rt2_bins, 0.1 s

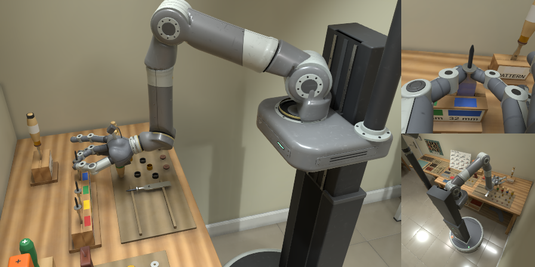R 696 -231 984, 97 -7 -23, -6 -100 5, 2, tips 0 -13 174, 30 96 176, 0 12 176, -30 95 176. Base. Camera 631 819 1721, -26 -80 -54, -95 31 1

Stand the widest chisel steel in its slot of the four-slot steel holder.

0 129 128 126 128 133 128 255 128 128 128 128 128 128 128 128 128 128 128 128 128 128 128
